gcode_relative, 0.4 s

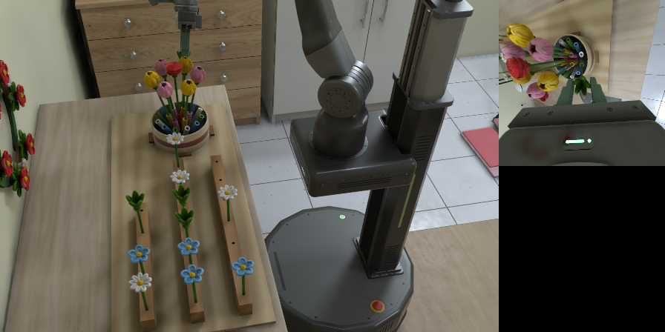R 458 -231 195, 14 48 -87, 3 -88 -48, 31. Base. Camera 505 1096 1030, -12 -71 -69, -98 17 0

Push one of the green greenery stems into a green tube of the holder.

G91 G1 X2.7 Y9.2 Z-17.5 A0.3 B-0.1 C-0.1 S27.3
